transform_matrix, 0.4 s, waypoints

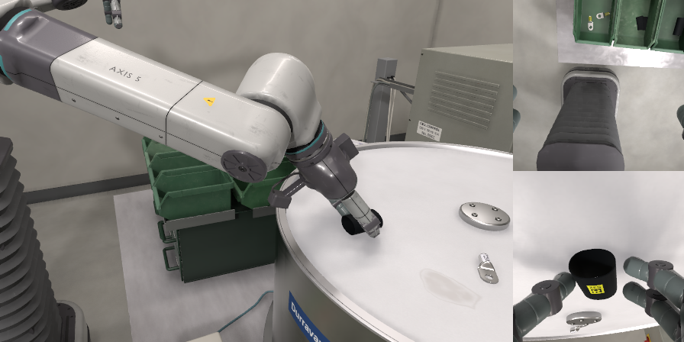R 748 -683 132, 61 0 -79, 8 99 7, 39, tips 0 -28 145, 12 28 147, -12 28 147. L 488 -46 369, 0 0 -100, 0 -100 0, 126, tips 0 75 145, 12 -74 147, -12 -74 147. Camera 434 -1045 417, 35 84 -42, 92 -38 1
right matrix: -0.790 0.081 0.607 0.748 0.106 0.994 0.004 -0.683 -0.604 0.068 -0.794 0.132; gripper: 0.039; thumb: 0.000 -0.028 0.145; index: 0.012 0.028 0.147; middle: -0.012 0.028 0.147
left matrix: 1.000 0.000 -0.002 0.488 0.000 -1.000 0.002 -0.046 -0.002 -0.002 -1.000 0.369; gripper: 0.126; thumb: 0.000 0.075 0.145; index: 0.012 -0.074 0.147; middle: -0.012 -0.074 0.147

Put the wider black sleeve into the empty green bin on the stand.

right matrix: -0.790 0.082 0.607 0.749 0.106 0.994 0.003 -0.682 -0.604 0.067 -0.795 0.131; gripper: 0.011; thumb: 0.000 -0.016 0.145; index: 0.012 0.019 0.146; middle: -0.012 0.018 0.146
left matrix: 1.000 0.000 -0.001 0.488 0.000 -1.000 0.001 -0.046 -0.001 -0.001 -1.000 0.369
